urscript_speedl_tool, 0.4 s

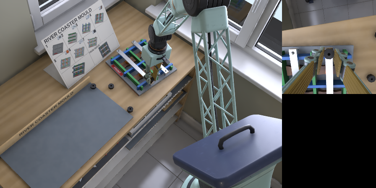R 183 1403 1047, 0 100 0, -85 0 -53, 28. Camera 2289, 8 83 56, 100 -9 0

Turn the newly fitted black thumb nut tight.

speedl(in_tool([0.000, 0.000, 0.000, 0.00, 0.00, -0.01]), a=5)
rq_move(192)
